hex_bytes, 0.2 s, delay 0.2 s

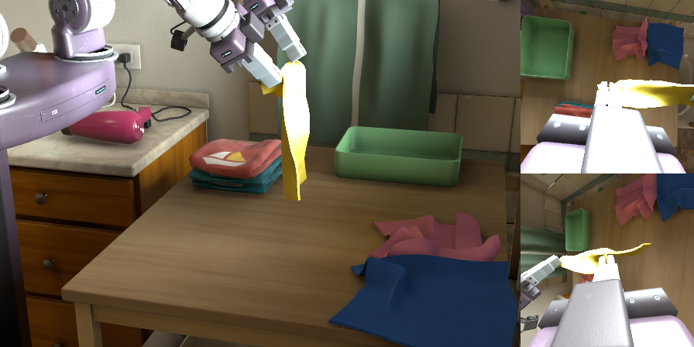R 15 276 1213, 59 72 37, -6 50 -87, 3. L 63 274 1393, 54 82 -21, -36 0 -93, 3. Base. Camera 1383, 0 34 94, 100 1 0

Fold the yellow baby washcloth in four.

7CC8A57457FB80383DFFF7D38E07BF7F380281FFFF800800800
